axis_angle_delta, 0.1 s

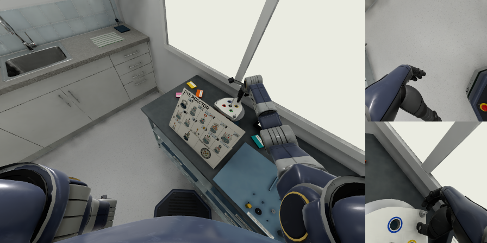R 720 -351 977, 0 0 -100, 90 -43 0, 36, tips 15 19 124, 24 70 125, 7 70 125, -10 40 63, -21 39 58. L 29 467 594, -38 -44 -81, -38 -72 57, 96, tips 15 12 123, 21 -106 124, 4 -106 125, -13 -107 122, -28 -104 102. Base. Camera 105 3 1571, 57 2 -82, 4 -100 0

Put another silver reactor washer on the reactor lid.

right position: -0.2 0.0 1.5; rotation: -0.54 -0.84 0.03 0.1; gripper: 3.5; thumb: 0.0 0.1 0.0; index: 0.0 0.0 0.0; middle: 0.0 0.0 0.0; ring: 0.0 0.0 0.2; little: 0.0 0.0 0.2
left position: 0.0 0.0 0.0
base: 0.0 0.0 0.0
